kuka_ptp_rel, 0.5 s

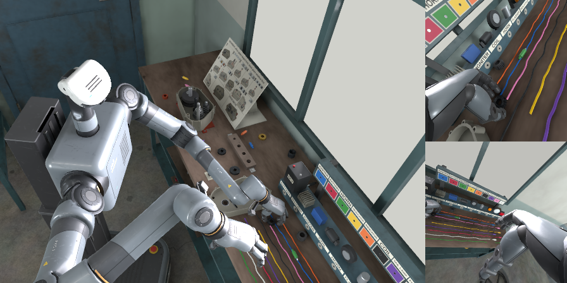R joints 51 101 -21 125 92 -79 46, 517 -299 450, 0 0 -100, 100 0 0, 96, tips 17 -13 122, 29 106 123, 6 107 125, -18 107 121. L joints 44 18 -52 67 15 -59 56, 690 43 19, 1 0 -100, -100 3 -1, 37, tips 17 -20 124, 26 -74 125, 6 -74 125, -13 -40 66. Torso joints 687. Base. Camera 451 -707 1303, -2 66 -75, 99 9 5

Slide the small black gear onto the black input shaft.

R: PTP_REL {A1 0.12, A2 -0.28, A3 -0.11, A4 -0.13, A5 -0.18, A6 -0.18, A7 -0.02}
L: PTP_REL {A1 0.02, A2 -0.43, A3 -0.14, A4 -0.76, A5 -0.29, A6 0.08, A7 0.46}
L: GRIP(26.4)
L: SET_thumb({thumb_x 0.1, thumb_y -5.8, thumb_z -0.3})
L: SET_index({index_x 0.1, index_y 4.5, index_z 0.0})
L: SET_middle({middle_x 0.0, middle_y 6.0, middle_z 0.0})
